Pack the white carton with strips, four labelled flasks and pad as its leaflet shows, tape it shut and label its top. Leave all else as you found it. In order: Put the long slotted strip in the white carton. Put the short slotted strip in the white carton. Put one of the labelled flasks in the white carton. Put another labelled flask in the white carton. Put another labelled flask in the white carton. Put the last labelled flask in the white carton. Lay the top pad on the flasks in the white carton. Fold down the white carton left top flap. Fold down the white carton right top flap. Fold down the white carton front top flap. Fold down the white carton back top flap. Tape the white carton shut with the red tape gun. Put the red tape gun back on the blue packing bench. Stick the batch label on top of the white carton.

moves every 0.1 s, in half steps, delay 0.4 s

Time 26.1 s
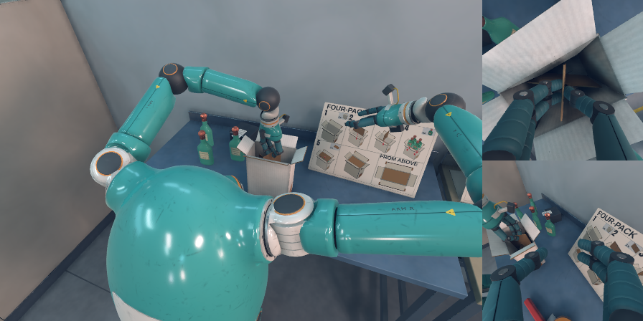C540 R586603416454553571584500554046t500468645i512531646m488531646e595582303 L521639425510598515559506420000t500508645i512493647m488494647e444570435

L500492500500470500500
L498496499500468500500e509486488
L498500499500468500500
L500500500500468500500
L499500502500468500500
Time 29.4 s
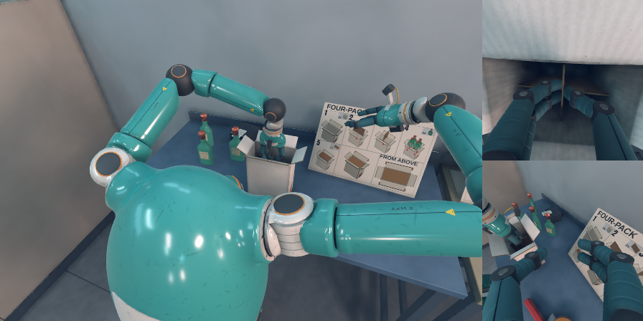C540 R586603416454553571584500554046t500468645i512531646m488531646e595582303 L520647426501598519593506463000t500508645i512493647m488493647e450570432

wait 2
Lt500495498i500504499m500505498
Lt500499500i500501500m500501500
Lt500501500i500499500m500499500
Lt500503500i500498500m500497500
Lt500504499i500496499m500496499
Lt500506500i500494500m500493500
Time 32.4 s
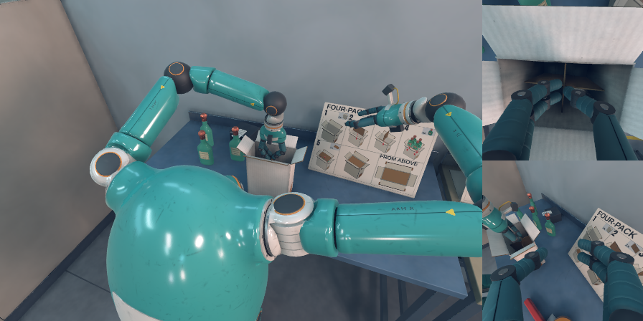C540 R586603416454553571584500554046t500468645i512531646m488531646e595582303 L520642426500598518593506463000t500509646i512492647m488492647e449568431

L500524500t500496499i500503499m500504499
L502522501
L500516500
L500508500i500504499m500504498
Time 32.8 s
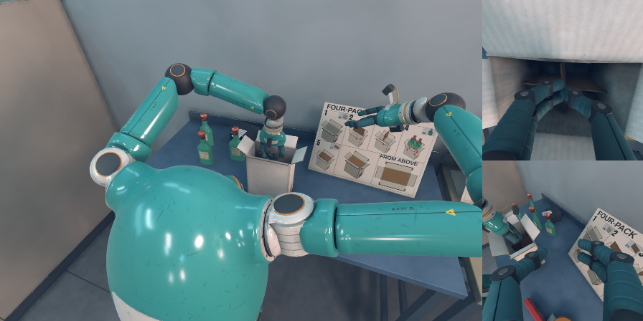C540 R586603416454553571584500554046t500468645i512531646m488531646e595582303 L520645425500598518593506463000t500503644i512496646m488497646e450569432

Li500504499
hold
L500506500
L500480500t500503500i500499499m500499499
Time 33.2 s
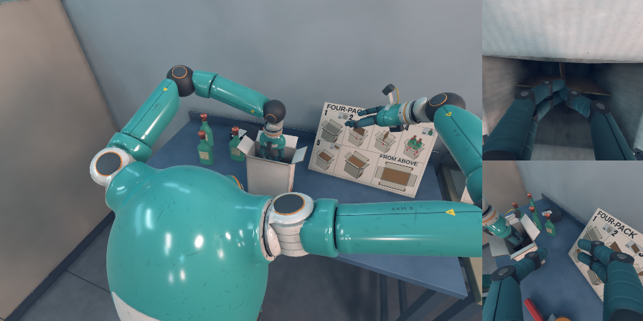C540 R586603416454553571584500554046t500468645i512531646m488531646e595582303 L520648425501598518593506463000t500503644i512495646m488496647e450571432

L499448502t500516502i500486501m500487501
L499412502t500524501i500477500m500477500
L495398502t500522501i500480501m500480501
L469414520497504497500t500517500i500483500m500482500
L437442542495506492500e410476523
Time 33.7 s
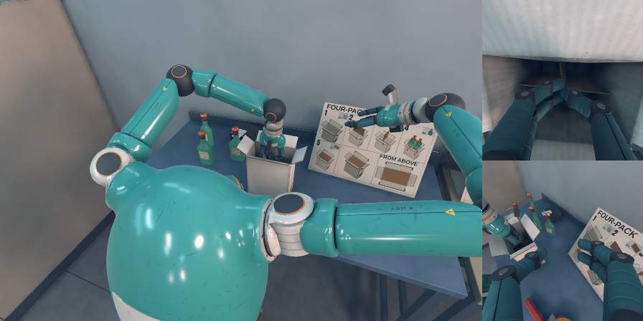C540 R586604416454553571584500554046t500468645i512531646m488531646e595582303 L520646425500598518593507463000t500505645i512495646m488495646e450571432

L413466559491508490500e385490533
L407478563491508490500
L408490561491508490500
L406498561491508490500
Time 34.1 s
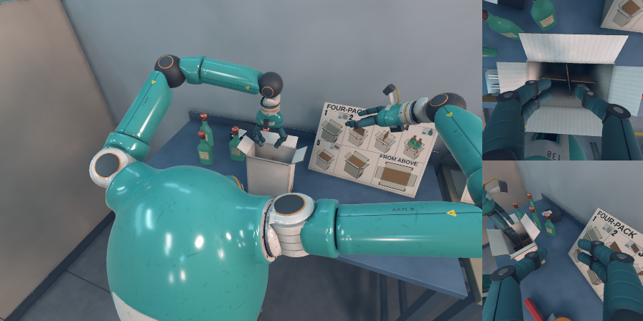C540 R587603415454553572584500554046t500468645i512531646m488531646e595581303 L516627428503599517592504461039t500529646i512473647m488473647e444563431

L406506562491508490500
L406510562492508488500
L406512561491508490500e398530493
L406514561489508489500e406530488
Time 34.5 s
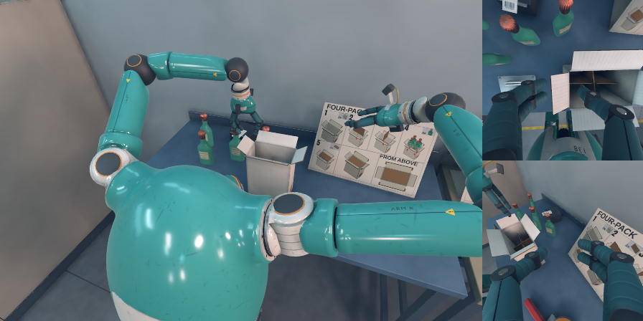C540 R586603416454553571584500554046t500468645i512531646m488531646e595581303 L496623441512599510590494456046t500532646i512469647m488469647e418563438

L408514561489508489500e414532484
L406520561491508490500e424532482
L408514561492508488500
L408516561491508490500
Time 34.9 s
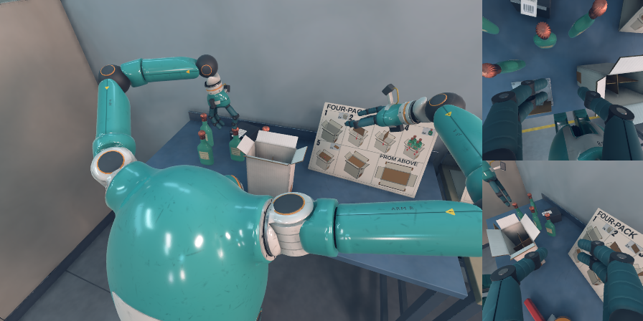C540 R586603416454553571584500554046t500468645i512531646m488531646e595581303 L477625455520598502586483451046t500532646i512469647m488469647e394570440

L415516555493508491500
L428512548493506491500
L454508530495504496500
L483504511
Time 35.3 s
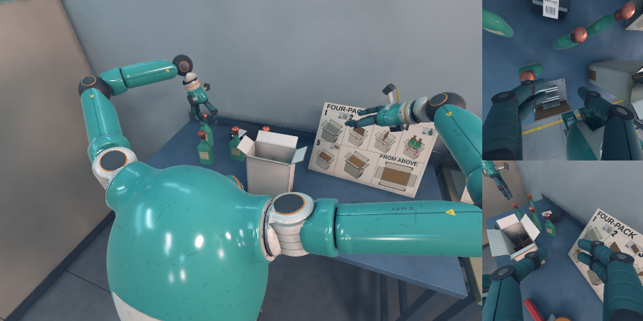C540 R586603416454553571584500554046t500468645i512531646m488531646e595581303 L457628468529596493581472448046t500532646i512469647m488469647e377577436

hold
hold
L503522497500492500500
L504546495500486500500
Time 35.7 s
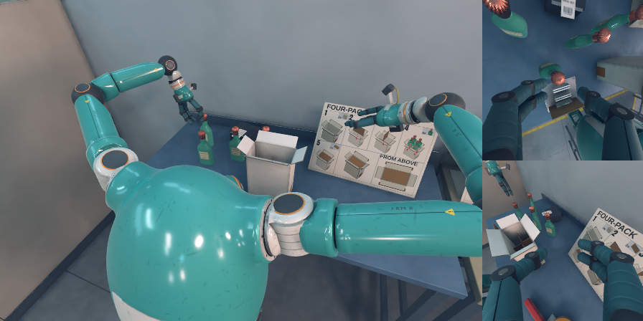C540 R586603416454553571584500554046t500468645i512531646m488531646e595582303 L444630477533594488577466446046t500532646i512469647m488469647e370582434

L505558493500484500500
L509558493500486500500
L513552494500492500500e499508502
L515544495
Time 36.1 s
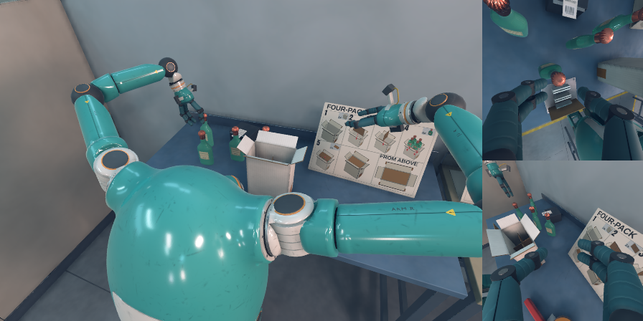C540 R586603416454553571584500554046t500468645i512531646m488531646e595582303 L445633476533594489579466449046t500532646i512469647m488469647e370582434

L510524497
hold
hold
L500500500
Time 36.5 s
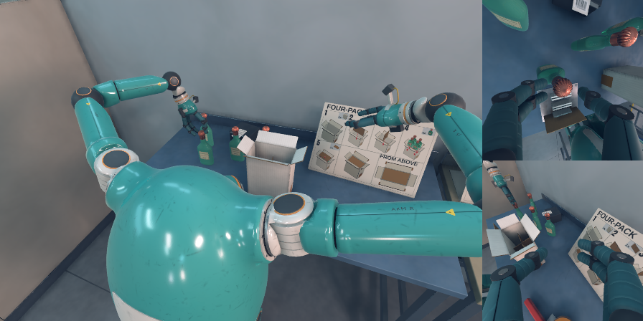C540 R586603416454553571584500554046t500468645i512531646m488531646e595582303 L447645475534594492583466456046t500532646i512469647m488469647e368585434

hold
Lt500495500i500505500m500506500
hold
Lt500495500i500505500
Lt500494500i500506500m500506500
Lt500495500i500505500m500506500
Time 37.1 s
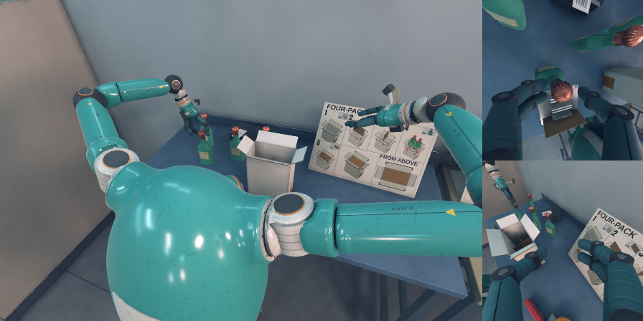C540 R586603416454553571584500554046t500468645i512531646m488531646e595581303 L448647475534594492583466456046t500532646i512469647m488469647e369586435

Lt500495500i500506500m500506500
Lt500494500i500506500m500506500
Lt500494500i500506500m500506500
Lt500500499i500506500m500506500
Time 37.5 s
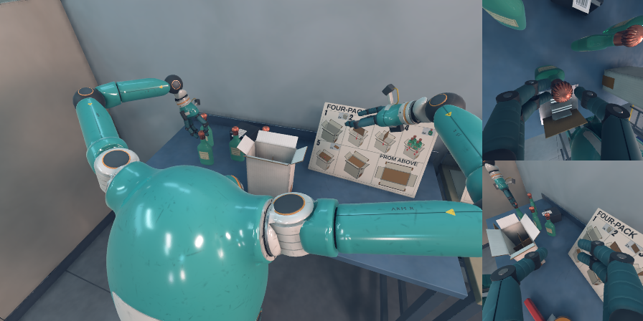C540 R586603416454553571584500554046t500468645i512531646m488531646e595581303 L448647475534594492583466456032t500525646i512475647m488476647e369586435

Lt500494497i500504498m500504498
Lt500485494i500509496m500509496
Lt500477491i500514494m500514494
L503482499t500477491i500516494m500515494
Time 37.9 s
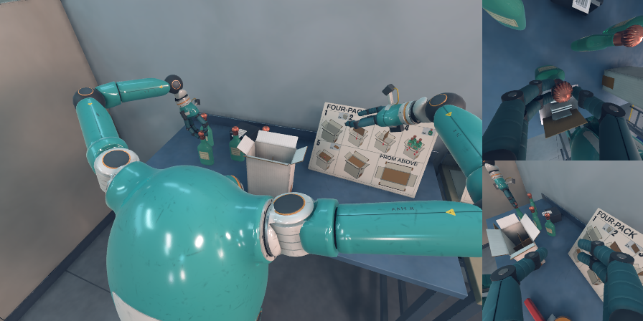C540 R586603416454553571584500554046t500468645i512531646m488531646e595581303 L448647475534594492583466456024t500522646i512480647m488481647e369586435

L506450496m500516494
L519418490i500517493m500517493
L529400481500502500500t500481492i500518493
L538398474500504500500
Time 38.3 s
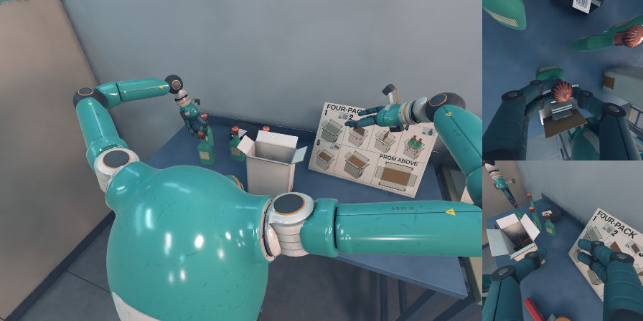C540 R586603416454553571584500554046t500468645i512531646m488531646e595582303 L448647475533594491583466456021t500520645i512481646m488482647e369586435

L538398474500504500500e529460502
L538400474500504500500e532458501
L540402473500504500500
L546404470500504500500
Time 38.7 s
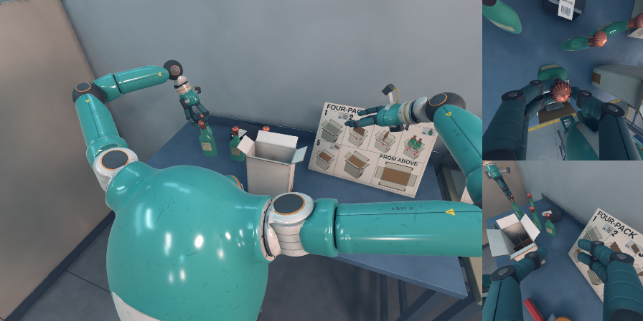C540 R586603416454553571584500554046t500468645i512531646m488531646e595581303 L452630472534594491583466455020t500519645i512480647m488482647e371582435

L550408465500504500500
L555412461500504500500
L559420456498504499500
L565428452498504499500e561456498
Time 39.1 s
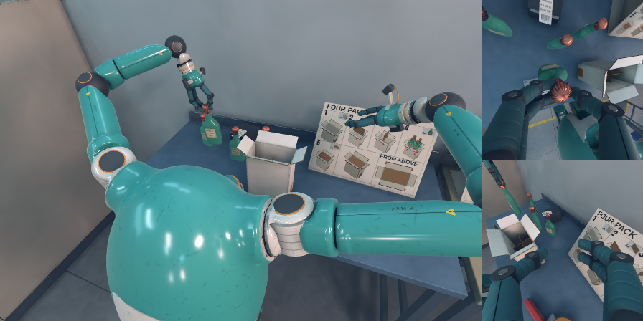C540 R586603416454553571584500554046t500468645i512531646m488531646e595581303 L460609466533594491581467452020t500519645i512480647m488482647e378573435

L573436449500504500500
L576446446
L582456443500504500500
L584466442
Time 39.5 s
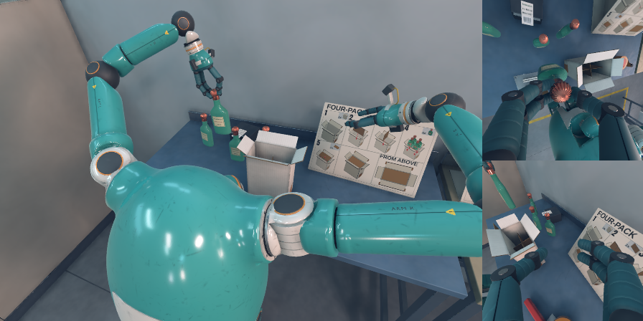C540 R586603416454553571584500554046t500468645i512531646m488531646e595581303 L472591457533594489580466450020t500519645i512480647m488482647e389566436

L586476438500504500500
L586486438498504499500e572476485
L587496439498504499500
L587510441
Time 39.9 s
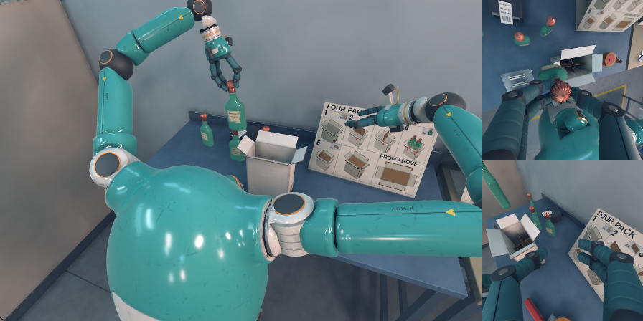C540 R586603416454553571584500554046t500468645i512531646m488531646e595582303 L489580444532594488579467448020t500519645i512480647m488482647e403557434

L587524441501504498500
L580532447
L571532454500502500500
L548522469500502500500
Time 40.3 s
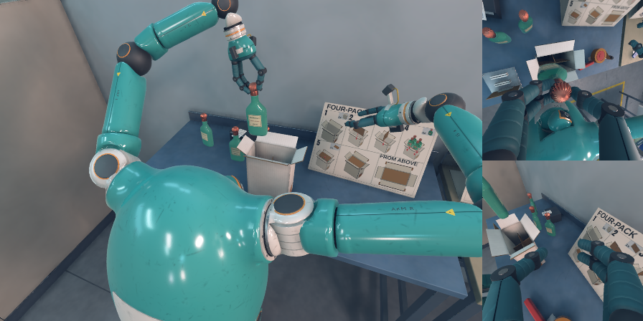C540 R586603416454553571584500554046t500468645i512531646m488531646e595582303 L508578431531594487578467446020t500519645i512480647m488482647e420553431

L521510484
hold
hold
hold
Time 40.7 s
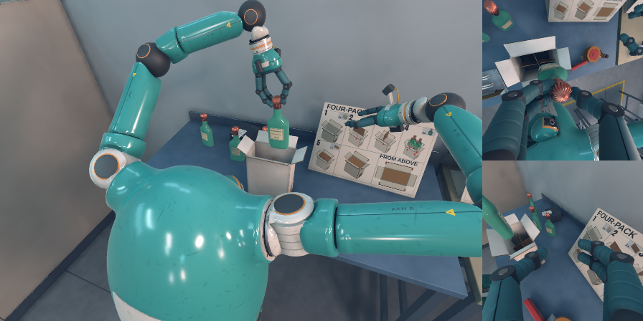C540 R586603416454553571584500554046t500468645i512531646m488531646e595582303 L524585419530594486577468444020t500519645i512480647m488482647e434553428

hold
L503520497502494507500
L505544493503490514500e521498491
L505560491504492512500t500482492i500519492e516504498
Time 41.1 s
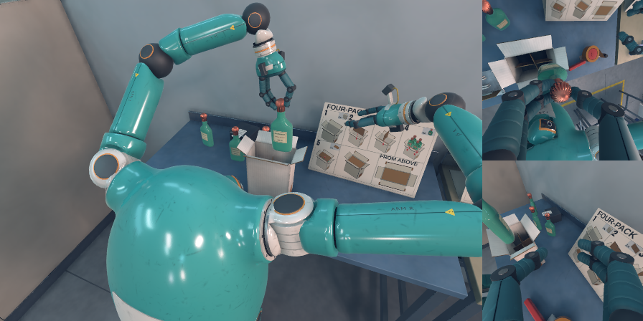C540 R586603416454553571584500554046t500468645i512531646m488531646e595582303 L525585418531594486576467444020t500519645i512480647m488482647e437554427

L505558491e505512508
L505554491e502514511
L508542486
L508536486
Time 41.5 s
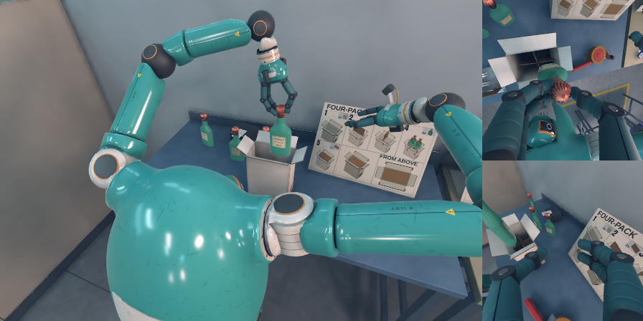C540 R586603416454553571584500554046t500468645i512531646m488531646e595582303 L526592418525596489581473447020t500519645i512480647m488482647e439554427

L506534489
L504532495
L501528498
L500514500
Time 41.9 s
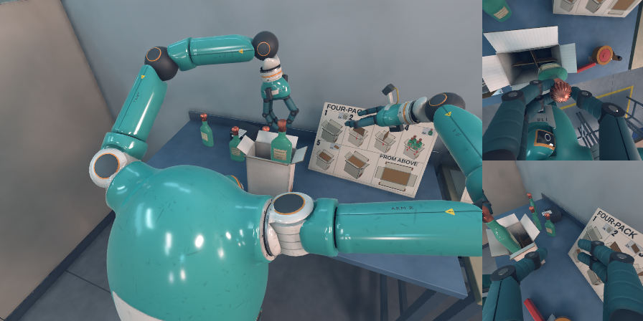C540 R586603416454553571584500554046t500468645i512531646m488531646e595582303 L527603415525596490581474448020t500519645i512481647m488482647e439556428

L500502500
hold
hold
L500528500
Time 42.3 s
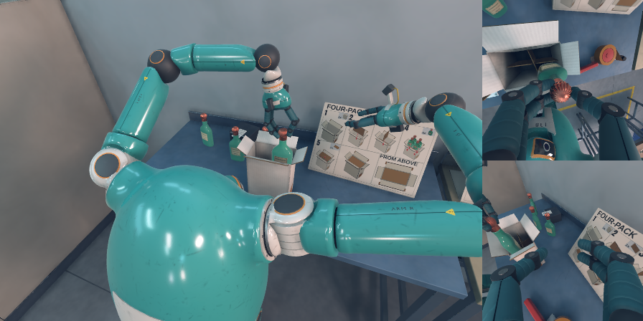C540 R586603416454553571584500554046t500468645i512531646m488531646e595582303 L528610414524596490581474448020t500519645i512481647m488482647e440559430

L499558502
L497574501
L497574501
L497576501e503526514
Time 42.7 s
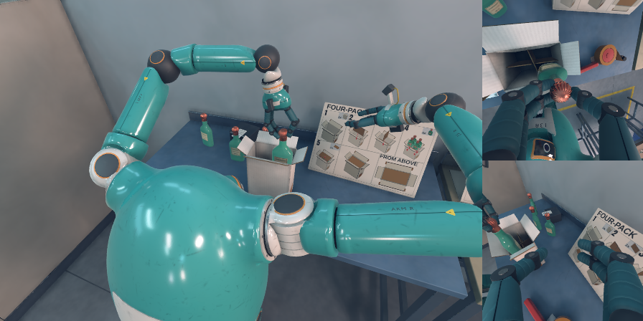C540 R586603416454553571584500554046t500468645i512531646m488531646e595582303 L528610414525596490581474448020t500519645i512481647m488482647e440559430

L499578502e506526511
L499572502e508528512
L499568502e508528512
L500550500e507522509
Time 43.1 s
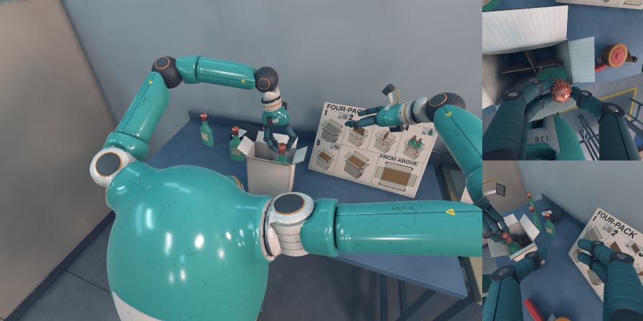C540 R586603416454553571584500554046t500468645i512531646m488531646e595582303 L528627415524596490581474448020t500519645i512481647m488482647e440564434

L500528500e505512504
L498514499e502506501
hold
hold
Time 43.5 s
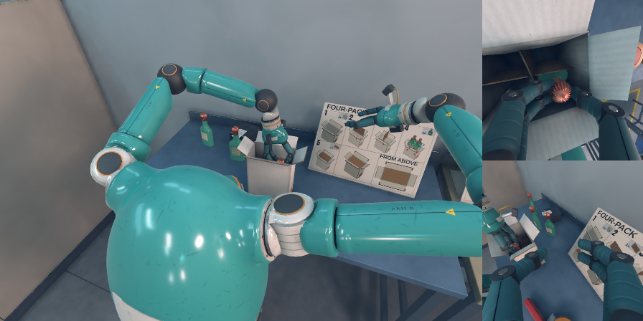C540 R586604416454553571584500554046t500468645i512531646m488531646e595582303 L528643415524597490581474448020t500519645i512481647m488482647e442571436

hold
hold
L500500500t500486495i500515494m500513495
Lt500495499i500505499m500504499
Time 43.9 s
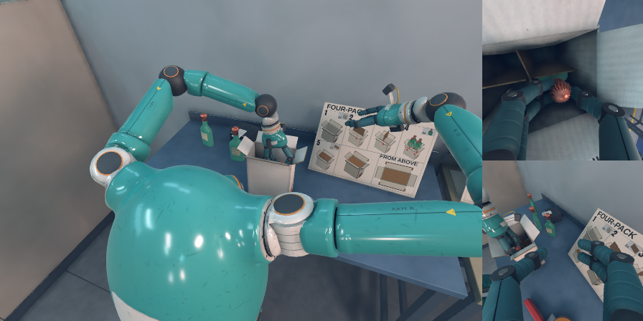C540 R586603416454553571584500554046t500468645i512531646m488531646e595581303 L528646415524596490581474448020t500519645i512481647m488482646e443572437

Lt500501500i500499500m500499500
Lt500502500i500498500m500498500
Lt500503500i500497500m500497500
Lt500503500i500497500m500497500
Lm500497500
hold
Lt500502500
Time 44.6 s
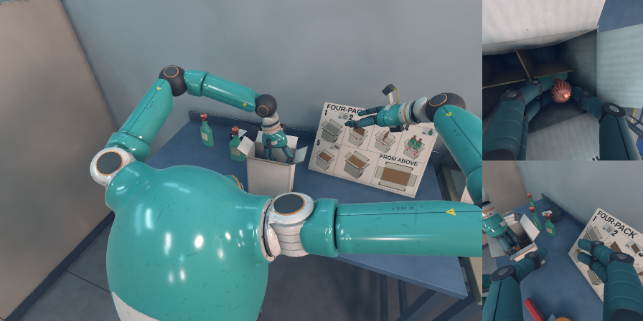C540 R586603416454553571584500554046t500468645i512531646m488531646e595581303 L528646415524596490581474448024t500521645i512479647m488481647e443572437

hold
hold
Lt500501500
Lt500501500
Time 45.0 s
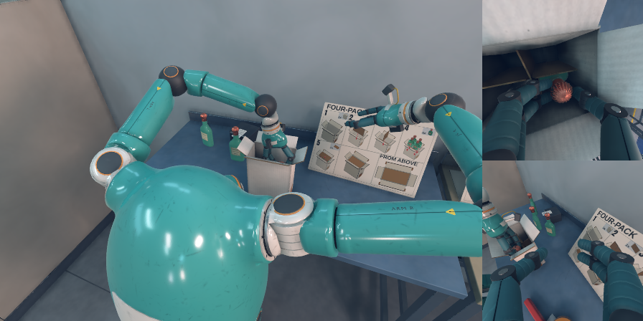C540 R586603416454553571584500554046t500468645i512531646m488531646e595581303 L528646415524596490581474448029t500523645i512476647m488477647e443573437

Lt500501500
Lt500501500
Lt500501499
R497502503497502501500 L500496500
R475510520492510503500 L495478502
R448518540483520506500 L492454505
R430526555475528510500 L492428505t500500501m500499500
R421530562472532511500 L488414508
R417530565472534513500 L468424522508506495500
R417530567472536513500 L443442538516512487500e417466505
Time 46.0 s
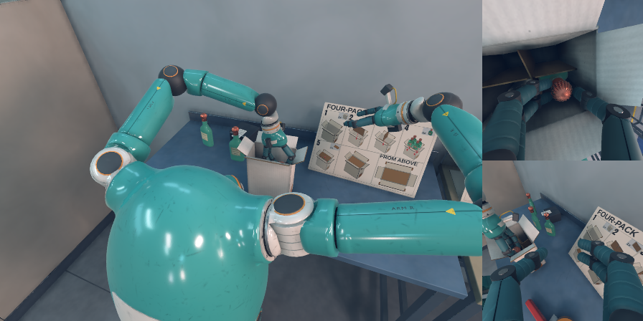C540 R584604417456554571586503551046t500468645i512531646m488531646e596581304 L527644415524596490581474448030t500524644i512476647m488477647e442572437

R417530567472538513500 L421462551522516483500
R416530569472538513500 L410472558522518481500
R419532567472536513500e471482622 L409476559524518481500
R421534568470536512500e457478623 L410476562525518480500
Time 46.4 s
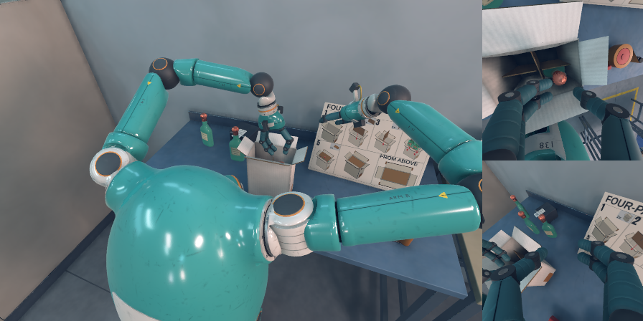C540 R569611431466565568594518529046t500468645i512531646m488531646e598582318 L524628418526596492580474446031t500525645i512476647m488477647e435565436

R421532566470536512500 L411478560525518480500
R419530566472536511500 L409476559524518481500
R419534567472536513500 L409480559524518481500e378530466
R421532566472534513500 L411478560522518481500e380530454
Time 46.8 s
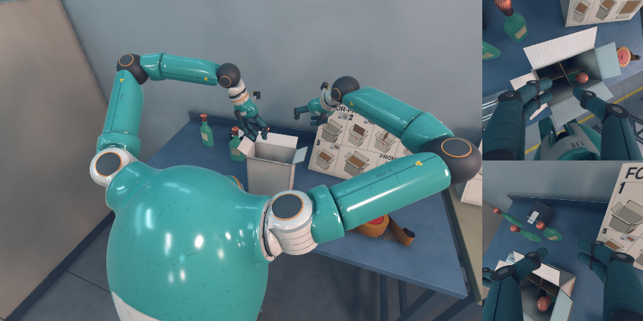C540 R552618446477576561595530499046t500468645i512531646m488531646e596580343 L506620430539592503568473432031t500525645i512476647m488476647e410563438

R429528558475530510500 L411478560522518481500
R441526548478526507500 L409478559524518481500
R466512528490516505500 L410476558524518481500
R488506508497506503500 L411478558524520481500
